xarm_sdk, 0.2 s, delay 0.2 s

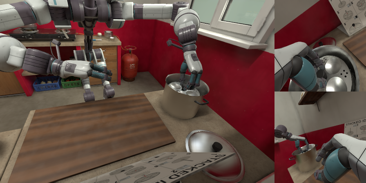R 666 -91 198, -10 84 -54, 90 31 31, 23, tips 21 36 153, 34 79 155, 9 80 155. L 827 285 150, 1 -1 -100, -99 15 -1, 21, tips 22 -35 153, 34 -77 154, 10 -76 154. Base. Camera 1163 -237 480, -68 45 -58, 50 86 8
right.set_servo_cartesian([665.9, -91.0, 198.3, 150.0, -51.8, 133.3])
right.set_gripper_position(167)
right.move_thumb(21.3, 35.9, 153.0)
right.move_index(34.1, 79.4, 154.6)
right.move_middle(9.0, 80.0, 154.7)
left.set_servo_cartesian([827.0, 284.8, 150.4, -179.5, -0.3, -98.8])
left.set_gripper_position(148)
left.move_thumb(22.2, -35.3, 153.0)
left.move_index(34.4, -77.3, 154.5)
left.move_middle(9.6, -75.5, 154.3)
base.move(0.0, 0.0, 0.0)

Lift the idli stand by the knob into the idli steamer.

right.set_servo_cartesian([664.9, -91.4, 198.7, 149.9, -51.7, 133.4])
right.move_thumb(21.5, 36.0, 153.0)
right.move_index(34.0, 79.4, 154.6)
right.move_middle(8.9, 80.5, 154.7)
left.set_servo_cartesian([826.1, 284.8, 147.4, -179.4, -0.3, -98.8])
left.set_gripper_position(42)
left.move_thumb(25.4, -65.4, 142.9)
left.move_index(31.3, -61.0, 148.6)
left.move_middle(7.8, -60.8, 147.3)
base.move(-0.1, 0.2, 0.0)
